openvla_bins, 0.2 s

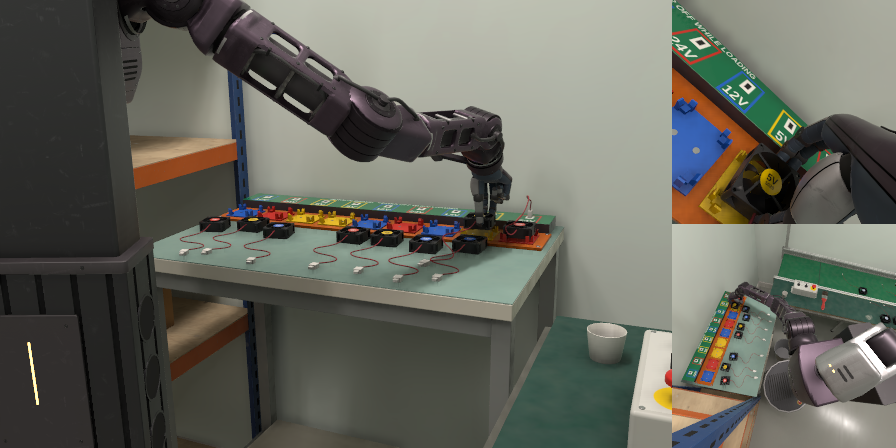R 276 -15 1350, 4 97 26, 43 -25 87, 44, tips 12 11 104, 20 67 105, 5 67 105, -9 35 47, -18 35 43. Base. Camera 379, -3 -97 -25

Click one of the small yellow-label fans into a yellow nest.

128 131 129 128 128 128 90 129 134 122 127 124 126 128 123 126 128 128 128 128 128 128 128 128 128
